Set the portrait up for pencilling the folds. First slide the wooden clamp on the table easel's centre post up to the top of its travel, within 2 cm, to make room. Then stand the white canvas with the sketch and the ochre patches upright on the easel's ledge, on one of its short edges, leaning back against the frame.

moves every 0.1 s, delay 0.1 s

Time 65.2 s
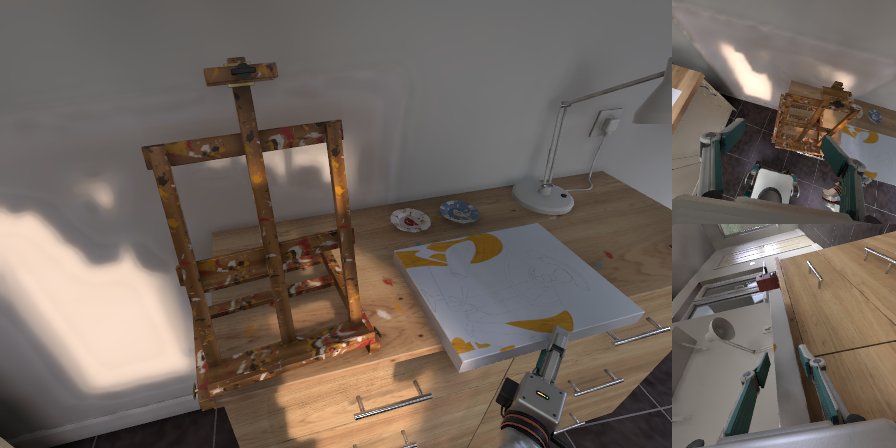C537 R602646350562500579500600500050e633606278 L450503326482585549594500534122e394472250

R510501520
R513501526
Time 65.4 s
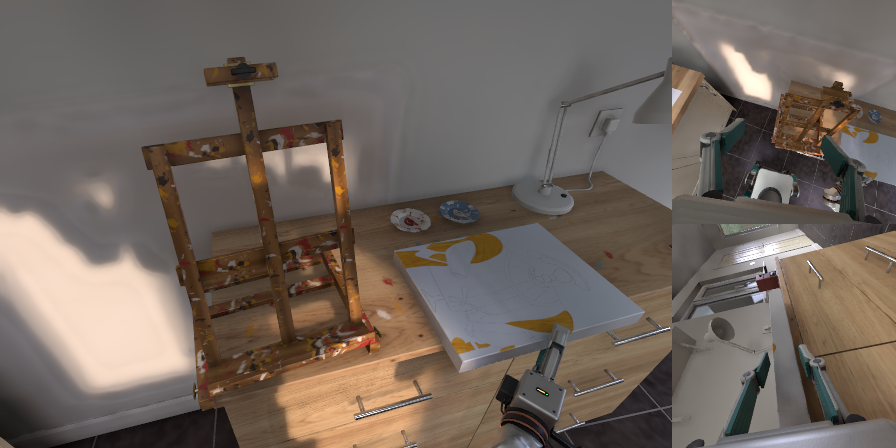C537 R604646353562500579500600500050e634605280 L450503326482585549594500534122e394472250

R513501526
R510500522
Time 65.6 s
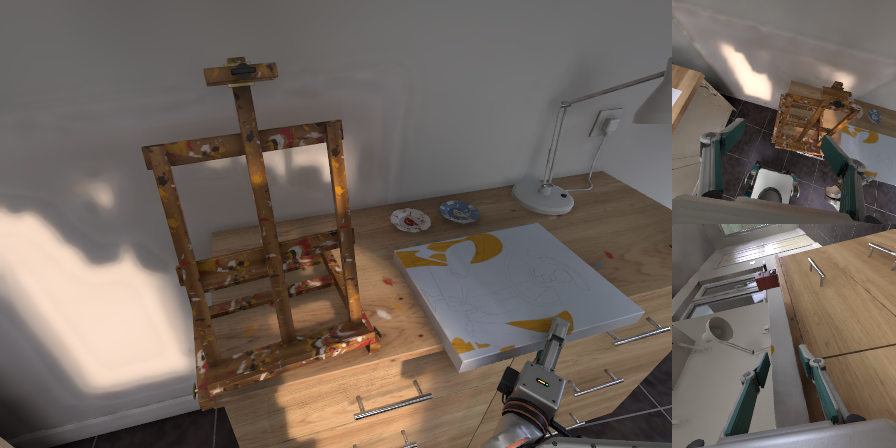C537 R606646357562500579500600500050e634603282 L450503326482585549594500534122e394472250

R507500514
hold
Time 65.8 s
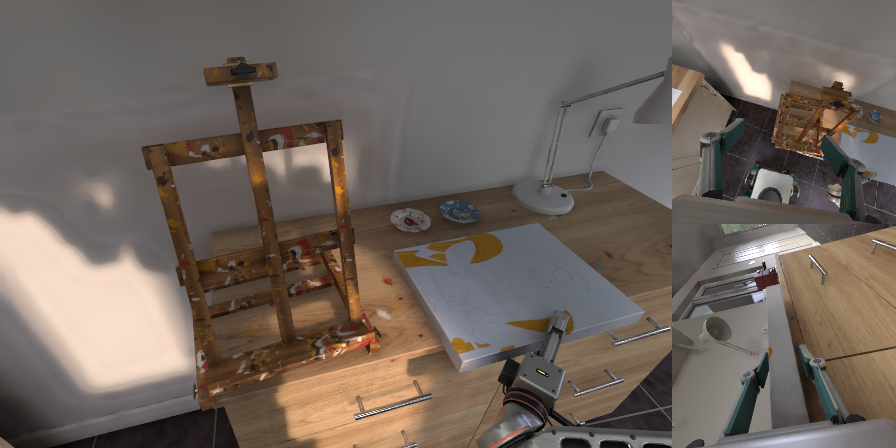C537 R607646360562500579500600500050e634602284 L450503326482585549594500534122e394472250

hold
hold
